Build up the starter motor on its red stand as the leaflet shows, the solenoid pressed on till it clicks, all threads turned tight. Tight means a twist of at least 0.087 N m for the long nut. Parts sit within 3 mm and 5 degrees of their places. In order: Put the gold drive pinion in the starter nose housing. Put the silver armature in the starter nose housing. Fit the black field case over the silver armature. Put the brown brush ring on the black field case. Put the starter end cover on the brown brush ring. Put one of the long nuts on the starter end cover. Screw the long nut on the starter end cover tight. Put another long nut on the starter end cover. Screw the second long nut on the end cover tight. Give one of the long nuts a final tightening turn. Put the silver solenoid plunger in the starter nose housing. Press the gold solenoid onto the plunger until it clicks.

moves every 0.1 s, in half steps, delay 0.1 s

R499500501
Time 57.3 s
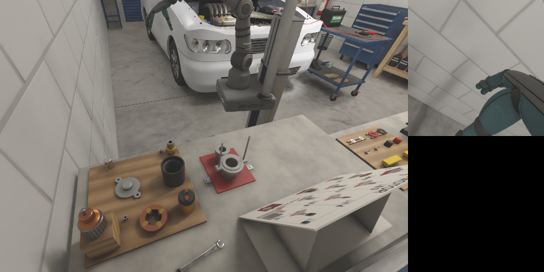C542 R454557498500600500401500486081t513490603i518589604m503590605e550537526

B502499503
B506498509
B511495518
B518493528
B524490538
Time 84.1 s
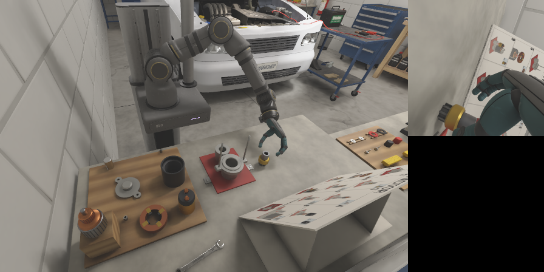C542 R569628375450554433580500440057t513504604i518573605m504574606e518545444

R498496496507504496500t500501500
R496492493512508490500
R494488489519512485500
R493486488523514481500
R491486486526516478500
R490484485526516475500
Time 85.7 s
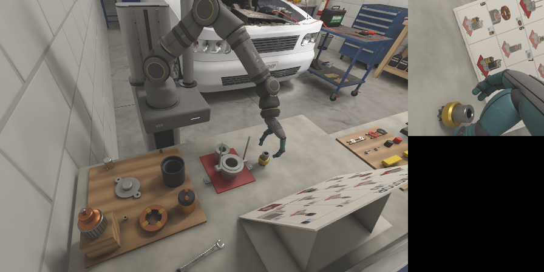C542 R564622369479597485556499417056t513505604i518573605m504574606e504526427

R488488486519516471500
R490490488516514474500
R491492492511510480500
R493494493508508486500
hold
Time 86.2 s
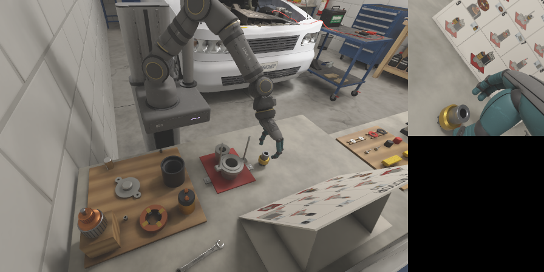C542 R563620367498600499546500411056t513505604i518573605m504574606e500523425

R497498497501502496500
hold
hold
hold
R500508500t500504500i500496500m500497500
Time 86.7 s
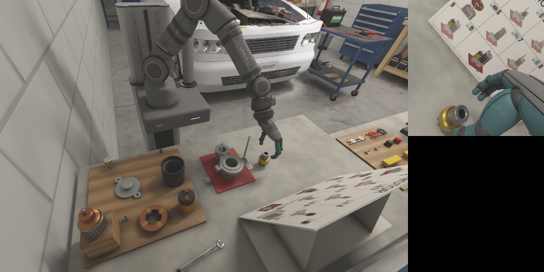C542 R563619367500600500545500411056t513505604i518573605m504574606e499522425

R500516500t500509500i500490500m500491500
R500524500t500502500i499498500m500497500
R500526500t500507500i499496500m500498499
R499522499t500501500i500498500m500497499
R499516499t500504500i500495500m500495500
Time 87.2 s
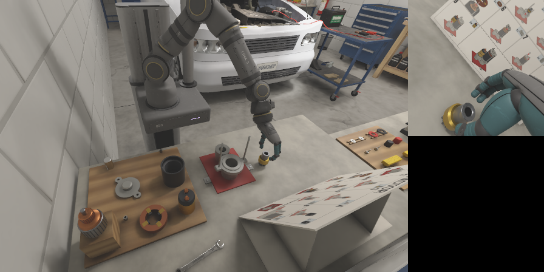C542 R563624367500600500545500411042t513512604i517567605m504568605e503525426

R499508499t500504500i500495500
Rm500496500
Rt500505500i500497500m500499500
R499500499t501511498i500493499m500496499
Rt500501500i500499500m500499500
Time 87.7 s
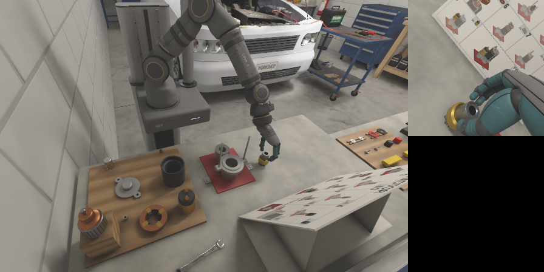C542 R563625368500600500545500411027t513521604i518559605m504562605e503525426

Ri500501500
Rt499495501
Rt500503500i500496500m500496500
Rt500504500i500496500
Rt500505500m500495500
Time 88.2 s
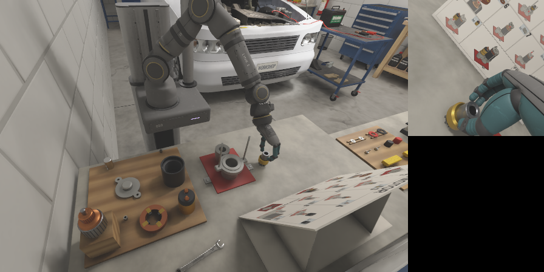C542 R563625368500600500545500411026t513520604i518558605m504559605e504525426

Rt500504500i500496500m500496500
Rt500504500m500496500
Rt500499500i500496500m499500500
Rt500504499i500499499m500499499
Rt501511497i500495498m500497499
Rt501516495i500493497m500495498
Rt501512497i500494499m500496499
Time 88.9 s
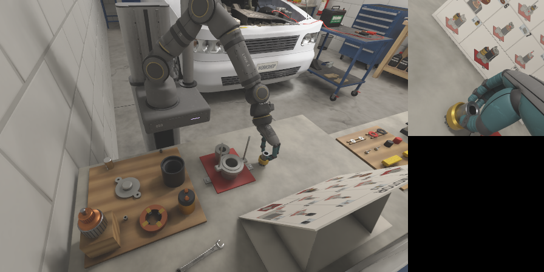C542 R563625368500600500545500411019t513524604i518555605m503556605e504526426

Ri499493499
hold
Ri499493498m501495499
hold
hold
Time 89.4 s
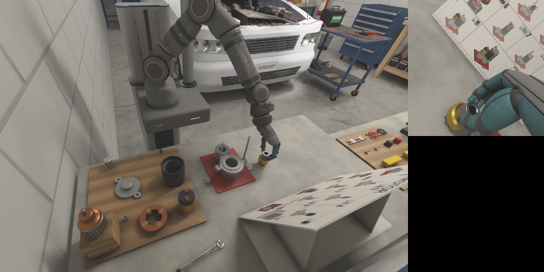C542 R563625368500600500545500411019t513523604i517554605m504556605e503525426

R499472499
R497442497t501513496i500493498m500496498
R494404497501502499500t501514496i500492498m500495498
R491382497
R490372496t501515495i499491497
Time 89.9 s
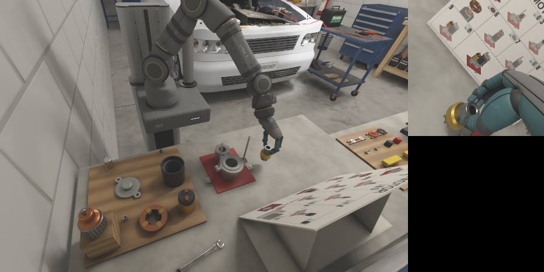C542 R562609367501600500544500410019t513524604i518555605m503556605e495519424

R486374495500502500500t501516495i499490497m500494498
R480384492t501517495i499489497m500493498
R474396490
R470410488501502501500
R467422485
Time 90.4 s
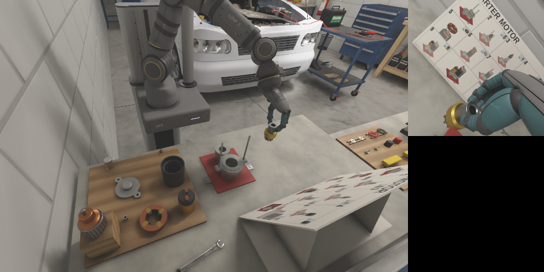C542 R558587366500600500543500410018t513524604i517554605m503556606e481512425

R461430483500502500500
R453440480500502500500
R447452480
R443466479
R440480476500502500500
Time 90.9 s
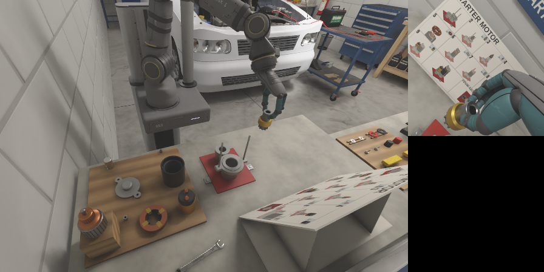C542 R548575362500600500542500409018t513524604i517554605m503556606e471510427

R434492474
R437508474
R444522478
R454538482
R461548483500502500500
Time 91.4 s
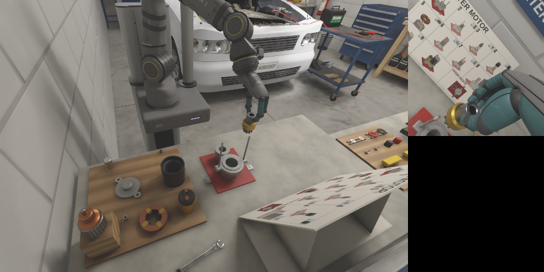C542 R536578357500600500542500409018t513524604i517554605m503556606e464509428

R467564485
R473578488
R480594492501502501500
R484602493
R491598497500502500500
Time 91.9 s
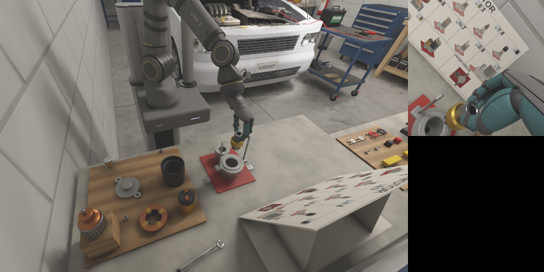C542 R530596355500600501540501409018t513524604i517554605m503556606e469510425

R494584497
R497552500500502500500
hold
hold
hold
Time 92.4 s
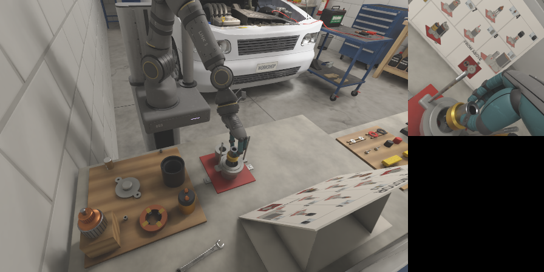C542 R530607355500600500539501408018t513524604i517554605m503556606e475511423

R500508500494500500500
R502516504492500500500
R503532506492500500500
R501540501
R500550500e566522518
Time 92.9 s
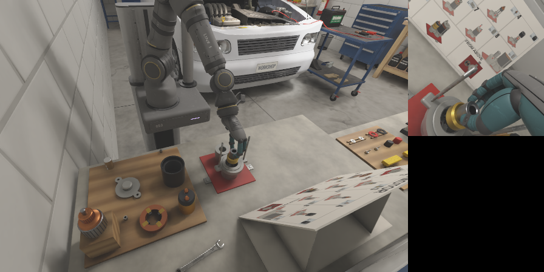C542 R530612355500600496539497408018t513524604i517554605m503556606e480512424

R499550499
R499544501
R499530499t500516495i500489496m501493497
hold
hold
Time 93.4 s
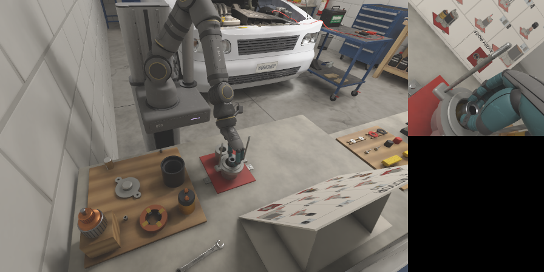C542 R530621355500600496539497408018t512524604i518554605m503555605e496519431

R499500499
hold
hold
R499502499t501513497i499492498m500494498
Rt500504499i500497499m500498499
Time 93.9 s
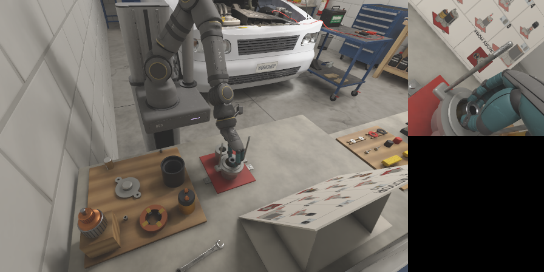C542 R530621355500600496539496408018t512524604i518554605m503556605e496520431

Rt500499500i500501500m500501500
R497498500t500499500i500501500m500501500
R497478500t500498500i500502500m500502500
R497448497t500497500i500502500m500502500
R494420492t501494500i500506500m500505500
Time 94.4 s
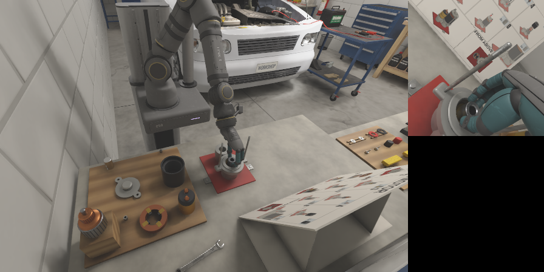C542 R530616355500600496539497408025t512521604i518557605m503559605e489516427

R490408488t501489500i500511500m500510500
R484414485501502499500t501485500i500515500m500514500
R481424482t500483500i500517500m500517500
R475432477t500482500i500518500m500518500
R471440473501500501500t500485499m500514499
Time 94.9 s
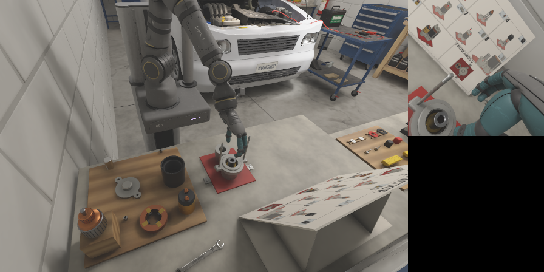C542 R527600352501600496538496408064t512501605i518578606m503578606e470510425

R465448467i500509499
R462454462
R456460456500502500500
R450468451
R444478445501502501500
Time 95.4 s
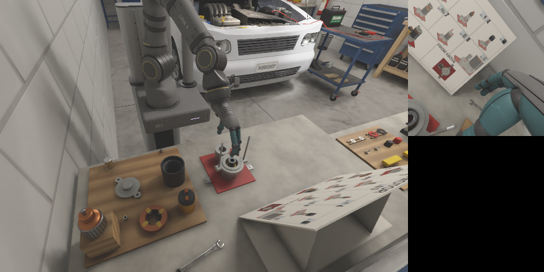C542 R518590344500600497537497407081t513492604i518587605m503586605e465509426

R440484441
R434492436501502501500
R428500430500502500500
R418504426
R408508425500502500500
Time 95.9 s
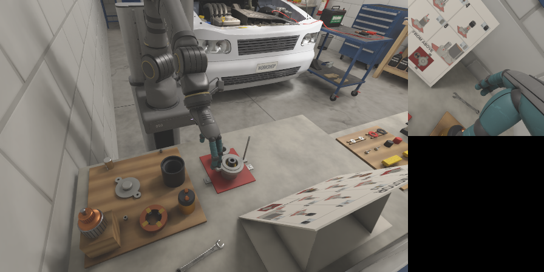C542 R504588330500600498536498407081t513492604i518587605m503586605e467510421

R396508427
R389508429501502499500
R382508433501502499500
R379508436
R378510440500502500500
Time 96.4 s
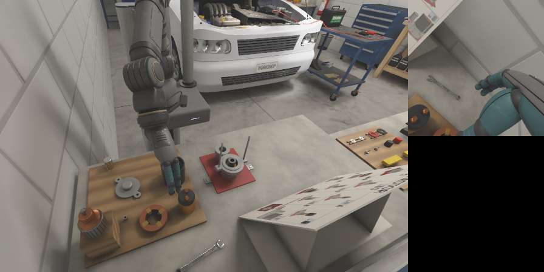C542 R479590314500600499534499406081t513492604i518587605m503586605e468513410

R375510443500502500500
R375510446500504500500
R375508449
R385512456
R398518462501502501500
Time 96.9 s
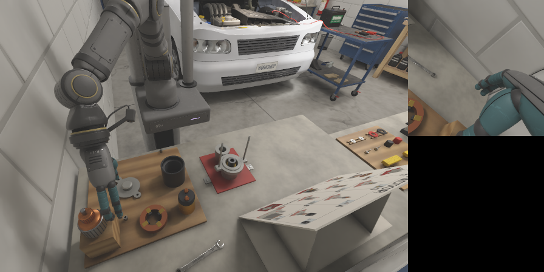C542 R450593301501600500532499405081t513492604i518587605m503586605e462519397

R424528473
R450538480
R473534488
R489520495
hold
